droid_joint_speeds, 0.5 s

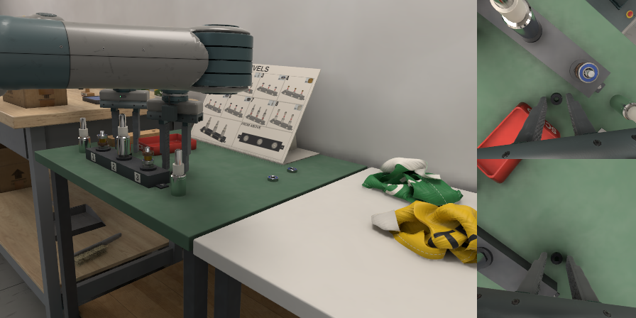R joints 91 33 -93 108 89 -87 -140, 574 -133 24, 0 0 -100, 56 -83 0, 40. L joints 97 29 -102 109 93 -80 129, 557 96 24, 0 0 -100, -77 64 0, 40. Torso joints 585. Base. Camera 47 -940 323, 65 71 -28, 74 -67 4

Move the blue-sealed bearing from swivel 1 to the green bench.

[0.09, -0.08, 0.07, 0.06, 0.11, -0.08, 0.00, 0.68, 0.23, 0.03, 0.17, 0.15, 0.27, -0.17, 0.23, 0.69, 0.000, 0.000, 0.000, 0.000]
